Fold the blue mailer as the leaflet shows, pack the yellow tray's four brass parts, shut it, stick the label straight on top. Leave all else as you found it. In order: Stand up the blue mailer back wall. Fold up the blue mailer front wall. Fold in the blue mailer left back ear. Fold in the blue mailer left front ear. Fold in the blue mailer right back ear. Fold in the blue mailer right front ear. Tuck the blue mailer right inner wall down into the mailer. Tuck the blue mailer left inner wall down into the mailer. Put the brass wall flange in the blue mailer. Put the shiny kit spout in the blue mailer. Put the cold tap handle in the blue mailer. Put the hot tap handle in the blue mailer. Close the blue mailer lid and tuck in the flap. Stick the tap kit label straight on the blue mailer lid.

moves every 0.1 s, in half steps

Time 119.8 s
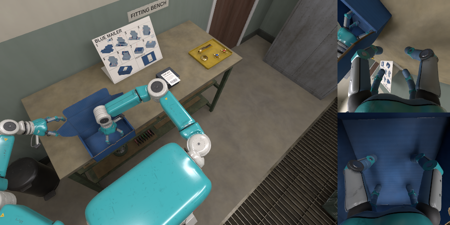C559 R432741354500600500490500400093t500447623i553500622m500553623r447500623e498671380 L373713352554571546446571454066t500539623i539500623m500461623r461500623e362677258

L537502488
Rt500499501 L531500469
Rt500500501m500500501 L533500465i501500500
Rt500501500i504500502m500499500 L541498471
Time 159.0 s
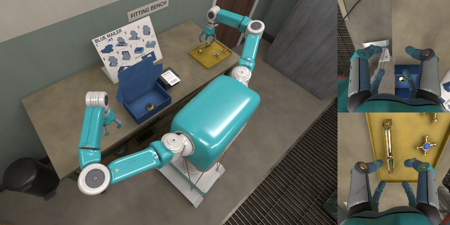C559 R582719537500600499490499400062t500462623i538500623m500537623r463500623e634661485 L439700347500600500400500510068t500541623i540500623m500460623r460500623e449657276

R535524560
R517538528
R507528510
hold
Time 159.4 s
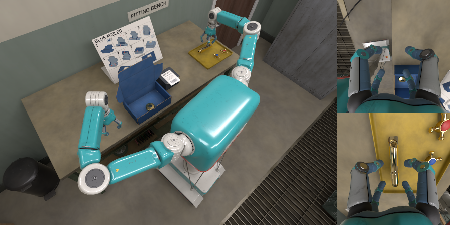C559 R585725543500600500490500400062t500462623i538500623m500537623r463500623e631663487 L439700347500600500400500510068t500541623i540500623m500460623r460500623e449657276

R500498497
hold
hold
R499514496501498501500
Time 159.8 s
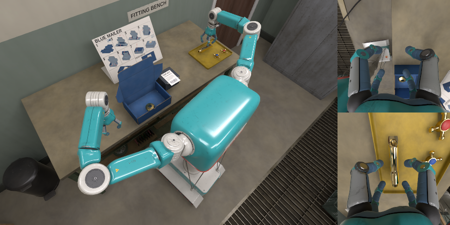C559 R585725543500600500490500400062t500462623i538500623m500537623r463500623e631663487 L439700347500600500400500510068t500541623i540500623m500460623r460500623e449657276

R496532493501496501500
R497540494
R496540496500498500500
R499536496
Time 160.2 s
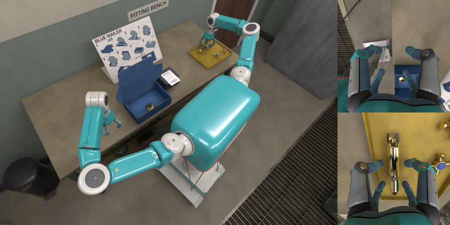C559 R584734542500600500493500400062t500462623i538500623m500537623r463500623e631666487 L439700347500600500400500510068t500541623i540500623m500460623r460500623e449657276

R500532497
R501530499
R501528499
R500516500
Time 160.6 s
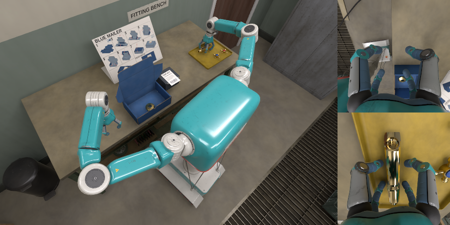C559 R584741542500600500492500400062t500462623i538500623m500537623r463500623e631668488 L439700347500600500400500510068t500541623i540500623m500460623r460500623e449657276

R500504500
hold
Rt500505500i496500500m500495500r504500500
Rt500513500i488500500m500488500r512500500
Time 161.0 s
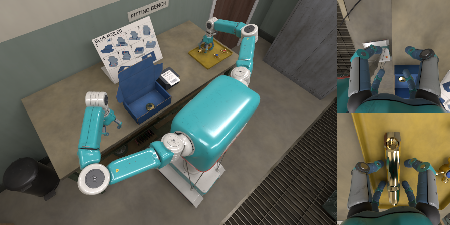C559 R584741542500600500492500400060t500463624i538500623m500537623r463500623e630668488 L439700347500600500400500510068t500541623i540500623m500460623r460500623e449657276

Rt500513500m500488500r512500500
Rt500513500i488500500m500487500r513500500
Rt500511500i488500500m500487500r513500500
Rt500499499i488500500m500498500r502500500
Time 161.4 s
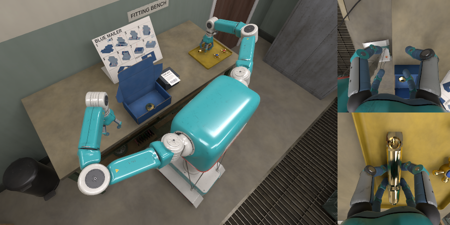C559 R584740542500600500493500400035t500477625i526500624m500526625r475500625e630668488 L439700347500600500400500510068t500541623i540500623m500460623r460500623e449657276

Rt500507497i493500497m500491496r509500496
Rt500517492i480500490m500478489r523500488
Rt500525486i470500481m500467480r534500479
Rt500525485i468500480m500465478r534500478
